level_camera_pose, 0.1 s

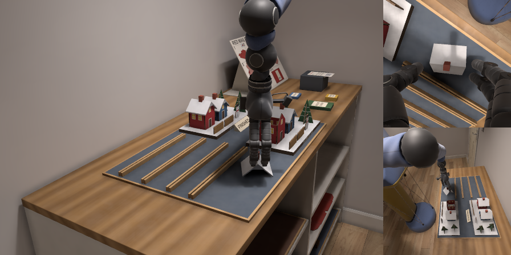R 166 433 929, 1 99 11, -7 11 -99, 96, tips 0 -60 177, 15 58 178, -15 58 178. Base. Camera 513, -1 37 93, 100 4 0
R542608482501599511493511401096t500500500i500500500m500500500 B500500500

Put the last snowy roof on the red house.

R542614482501599511493511401097t500499500i500501500m500501500
